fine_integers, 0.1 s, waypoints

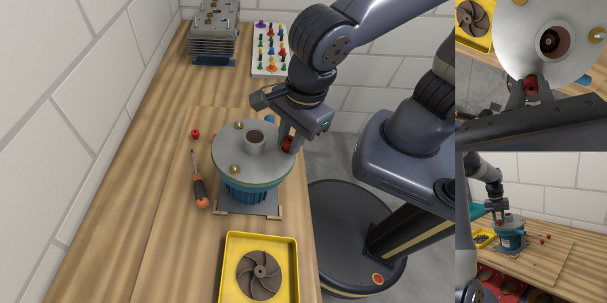R 328 350 212, 0 0 -100, 92 -40 0, 26. Base. Camera 262 693 596, 33 -52 -78, -85 -53 0
32771,35026,21160,-26238,-17227,-18,2550,0,0,0

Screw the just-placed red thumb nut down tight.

32822,35014,21194,-16391,-26808,-70,3550,-1,10,6
